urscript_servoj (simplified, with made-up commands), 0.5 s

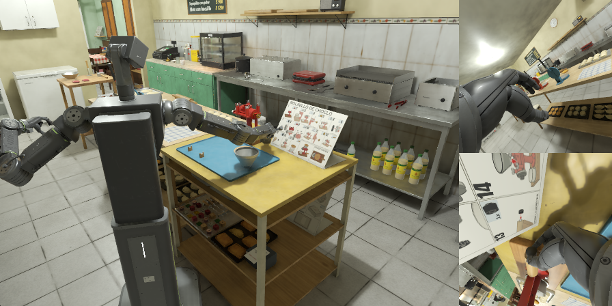R joints 16 59 -1 41 101 -38 123, 511 -715 64, 99 -16 0, 1 1 -100, 7, tips 12 27 104, 13 55 105, 5 38 53, -9 35 47, -18 35 43. L joints -38 47 61 111 117 -56 -43, 379 473 255, 56 -35 -75, -73 21 -64, 45, tips 12 -10 105, 20 -68 105, 5 -68 105, -9 -34 56, -18 -32 50. Torso joints 802. Base. Camera -1202 -231 765, 90 -13 -42, -15 -99 -3
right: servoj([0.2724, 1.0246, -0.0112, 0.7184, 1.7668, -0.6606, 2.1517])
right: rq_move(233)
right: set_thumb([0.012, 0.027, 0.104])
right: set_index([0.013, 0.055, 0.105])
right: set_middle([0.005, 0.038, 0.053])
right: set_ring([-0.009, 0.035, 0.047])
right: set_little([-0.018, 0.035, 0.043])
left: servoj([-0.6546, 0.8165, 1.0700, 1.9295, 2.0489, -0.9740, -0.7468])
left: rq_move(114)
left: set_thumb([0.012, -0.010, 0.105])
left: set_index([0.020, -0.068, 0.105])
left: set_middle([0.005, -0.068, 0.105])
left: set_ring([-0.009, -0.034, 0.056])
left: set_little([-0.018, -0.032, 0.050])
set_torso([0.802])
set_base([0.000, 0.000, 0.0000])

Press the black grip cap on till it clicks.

right: servoj([0.2611, 1.0273, 0.0018, 0.7157, 1.7767, -0.6661, 2.1392])
right: rq_move(255)
right: set_thumb([0.015, 0.043, 0.098])
right: set_index([0.015, 0.038, 0.099])
right: set_ring([-0.009, 0.036, 0.046])
left: servoj([-0.6563, 0.8136, 1.0739, 1.9328, 2.0492, -0.9757, -0.7463])
left: rq_move(113)
left: set_ring([-0.009, -0.034, 0.055])
